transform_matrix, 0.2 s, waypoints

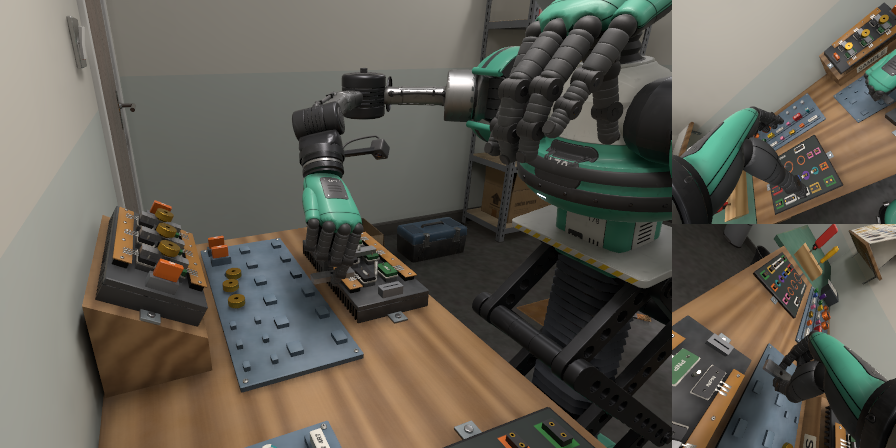R 526 -12 88, 18 1 -98, 2 100 1, 5, tips 15 32 124, 16 59 126, 7 45 62, -10 43 56, -22 42 51. L 432 242 319, 0 0 -100, -100 0 0, 96, tips 15 12 123, 21 -106 124, 4 -106 125, -13 -107 122, -28 -104 102. Base. Camera 736 500 387, -36 -85 -38, -92 39 0
right matrix: -0.983 0.018 0.183 0.526 0.020 1.000 0.006 -0.012 -0.183 0.009 -0.983 0.088; gripper: 0.005; thumb: 0.015 0.032 0.124; index: 0.016 0.059 0.126; middle: 0.007 0.045 0.062; ring: -0.010 0.043 0.056; little: -0.022 0.042 0.051
left matrix: 0.000 -1.000 -0.001 0.432 -1.000 0.000 -0.002 0.242 0.002 0.001 -1.000 0.319; gripper: 0.096; thumb: 0.015 0.012 0.123; index: 0.021 -0.106 0.124; middle: 0.004 -0.106 0.125; ring: -0.013 -0.107 0.122; little: -0.028 -0.104 0.102
base: 0.000 0.000 0.000

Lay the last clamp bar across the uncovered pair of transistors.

right matrix: -0.984 0.010 0.177 0.443 0.012 1.000 0.014 -0.054 -0.176 0.016 -0.984 0.086; gripper: 0.000; thumb: 0.016 0.044 0.120; index: 0.018 0.047 0.122; ring: -0.011 0.043 0.055; little: -0.021 0.041 0.051
left matrix: 0.000 -1.000 -0.001 0.431 -1.000 0.000 -0.001 0.243 0.001 0.001 -1.000 0.318
base: 0.000 0.001 0.000
